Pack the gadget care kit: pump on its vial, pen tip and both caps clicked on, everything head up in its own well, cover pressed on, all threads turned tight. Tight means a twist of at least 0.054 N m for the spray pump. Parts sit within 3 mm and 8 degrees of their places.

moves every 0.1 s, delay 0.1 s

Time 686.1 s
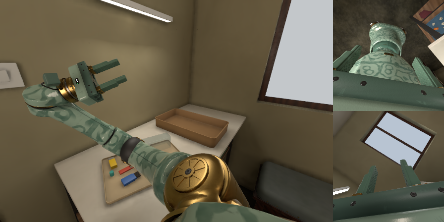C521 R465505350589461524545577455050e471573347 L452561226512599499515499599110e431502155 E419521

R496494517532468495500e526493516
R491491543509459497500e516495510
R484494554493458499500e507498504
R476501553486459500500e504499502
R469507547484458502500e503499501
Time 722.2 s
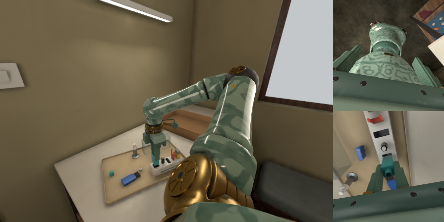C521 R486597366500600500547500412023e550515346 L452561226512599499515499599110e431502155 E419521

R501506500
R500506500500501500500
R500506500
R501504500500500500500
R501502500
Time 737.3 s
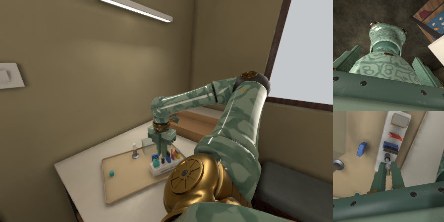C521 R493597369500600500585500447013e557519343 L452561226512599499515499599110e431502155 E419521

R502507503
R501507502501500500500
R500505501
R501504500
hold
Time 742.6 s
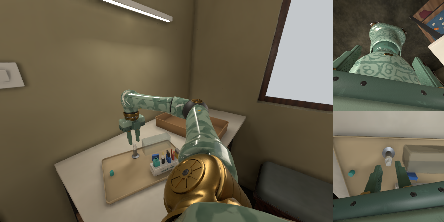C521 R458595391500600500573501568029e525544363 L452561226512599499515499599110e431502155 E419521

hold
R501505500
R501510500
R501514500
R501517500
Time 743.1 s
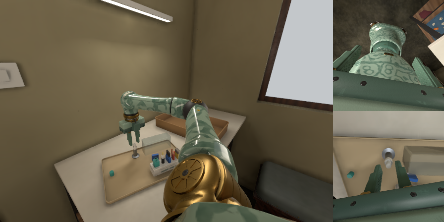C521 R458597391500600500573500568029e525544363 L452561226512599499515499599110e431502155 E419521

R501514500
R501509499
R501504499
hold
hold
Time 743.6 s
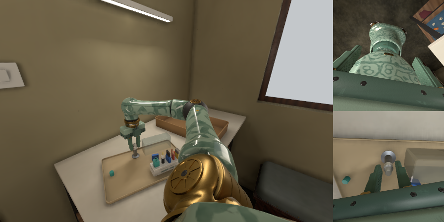C521 R458604391500600500573500568029e525544363 L452561226512599499515499599110e431502155 E419521

R500499500500500500481
hold
hold
hold
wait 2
R500493500
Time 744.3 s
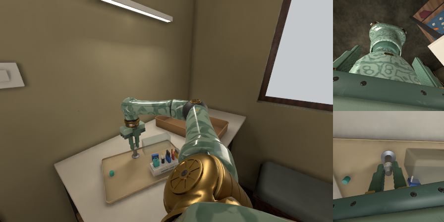C521 R458604391500600500573500568018e525544363 L452561226512599499515499599110e431502155 E419521

R501485500
R501478500
R502474499500499500500
R507477494500496500500
R513482488500491500500
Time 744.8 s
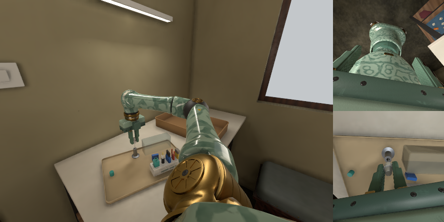C521 R458594391500600500572500569018e525543363 L452561226512599499515499599110e431502155 E419521

R523484479500484500500e526486493
R532483472499478500500
R538483467499475499500
R539485466499473499500
R537492467499474499500
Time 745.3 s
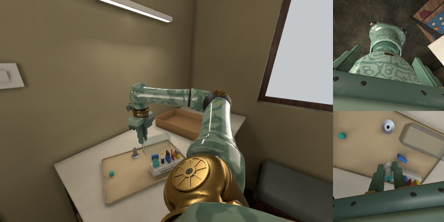C521 R473585377499600502543499590018e541535357 L452561226512599499515499599110e431502155 E419521

R533500471499477499500
R523505480499484499500
R514507487499491500500
R506505494499496500500
hold
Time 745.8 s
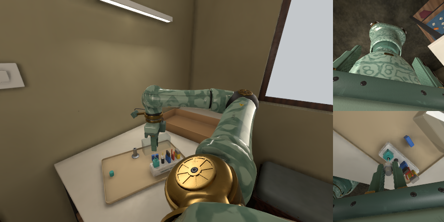C521 R486586366499600501513499599018e557532349 L452561226512599499515499599110e431502155 E419521

hold
hold
R501502500
R501505500500500499500
R501511500
R501518500e500509502
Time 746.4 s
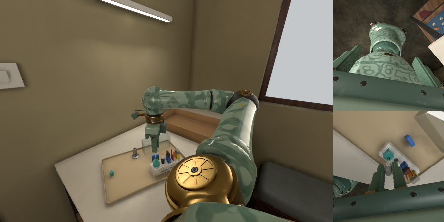C521 R486588366500600500512500599018e557533349 L452561226512599499515499599110e431502155 E419521

R501520500e500510502
R501517500e500507501
R501513500500500500500
R500509500
R500507500
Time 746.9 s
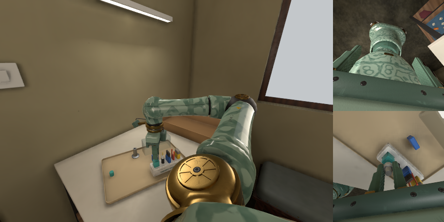C521 R487597366501600500512500599018e557536349 L452561226512599499515499599110e431502155 E419521

R501506500
R501505499
R500503499
hold
hold
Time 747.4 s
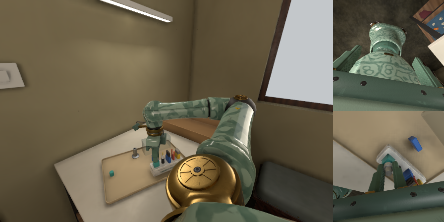C521 R487600366501600500513500599018e556537350 L452561226512599499515499599110e431502155 E419521

R500501500499512500500
R500501500500525500500
R501501500500539500500e499492499
R501501500500549500500
R500501500500554500500
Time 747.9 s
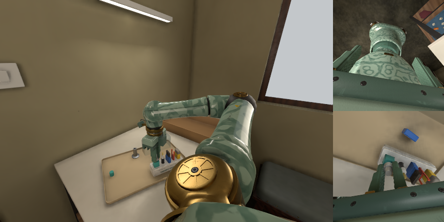C521 R487600366500600500554500584018e556534349 L452561226512599499515499599110e431502155 E419521

R500501500500555500500e497486498
R500501500500555500500
R500501500500556500500
R500501500500556500500e496485498
R500501500500555500500
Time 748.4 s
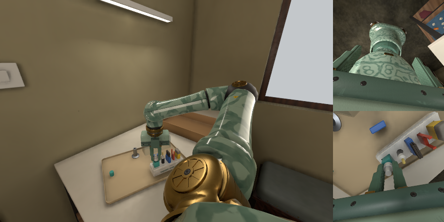C521 R487600366500600499600500497018e554526348 L452561226512599499515499599110e431502155 E419521

R500501500500555500500
R500501500500556500500e493483497
R500501500500555500500
R501501500500555500500
R501501500500556500500e490482496
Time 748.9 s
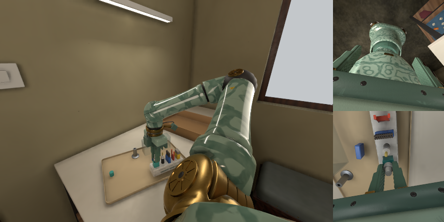C521 R486600366499600500549500413018e550517347 L451561226512599499515499599110e431502155 E419521

R501501500500555499500
R501501500500555499500
R501501500500555500500
R501501499500556500500e483481494
R501501499500554499500
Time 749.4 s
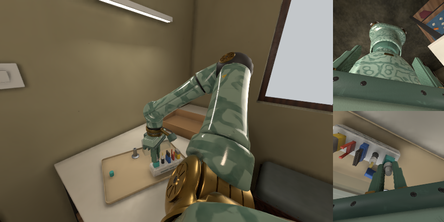C521 R486600366499600500450500414018e543506344 L451561226512599499515499599110e431502155 E419521

R501501499500544499500
R501501499500532499500
R501501500500517500500
hold
hold
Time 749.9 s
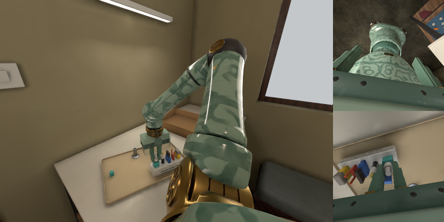C521 R486600366500600501410500457018e536498341 L452561226512599499515499599110e431502155 E419521

R501501499500500499511
hold
hold
hold
R501499500500499500500
R500499500500489500500
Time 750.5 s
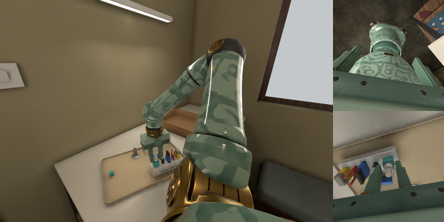C521 R487600366501600501410501457029e536498341 L452561226512599499515499599110e431502155 E419521

R500499500500476500500
R501500500500462500500
R501500500499451500500
R500499500499447500500e520524507
R500500500500446500500
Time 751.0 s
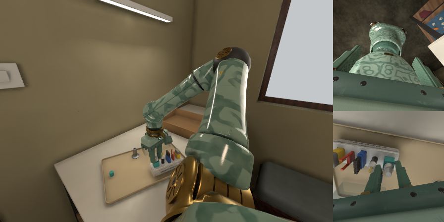C521 R487600366500600500445500416029e542504343 L452561226512599499515499599110e431502155 E419521

R500500500500445501500
R500499500500445500500
R500499500500446500500
R500500500500446500500e510520505
R500500500500446500500
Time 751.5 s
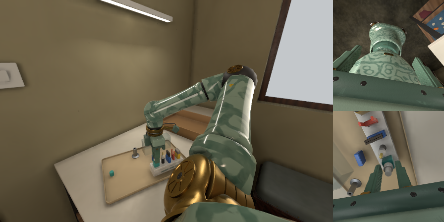C521 R487600366500600500544500410029e550515346 L452561226512599499515499599110e431502155 E419521

R500500500500445500500
R500499500500445500500e506518504
R500499500500446500500
R501500500500446500500
R501500499500445500500e505516502
